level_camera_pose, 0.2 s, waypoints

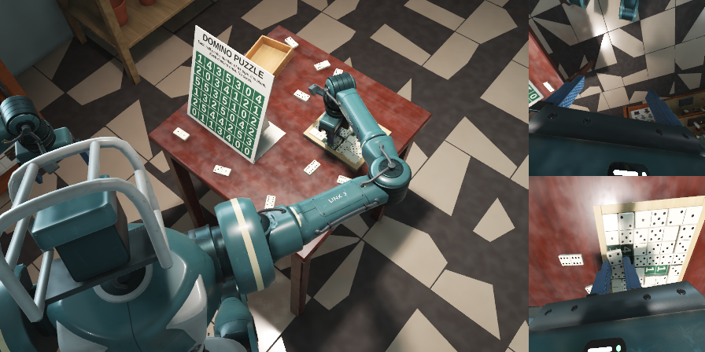R 150 1107 771, 0 100 -1, 55 1 84, 23. L -506 919 562, 0 100 0, -95 0 -31, 110. Base. Camera 1879, -4 86 50, 100 4 0
R537777443500600499555501584023 L373730391500600500405500469110 B500500500

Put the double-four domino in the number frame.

R540778446501600500567500575013 L373730390
